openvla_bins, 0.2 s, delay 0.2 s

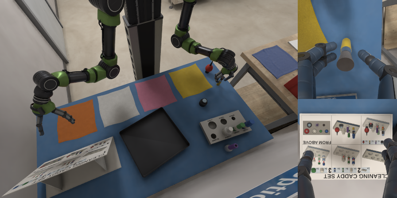R -457 137 713, 23 84 49, 90 -38 23, 126, tips 0 -75 146, 12 74 147, -12 74 147. L 522 -138 1025, 3 47 88, 100 -7 1, 39, tips 0 29 145, 12 -27 146, -12 -28 146. Base. Camera 1738, -3 -47 -88

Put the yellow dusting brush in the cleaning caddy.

128 128 128 128 128 128 255 128 128 128 128 128 128 128 128 128 128 129 128 128 128 128 80 128 128 128 128 128 128 128 128 128 128 128 128
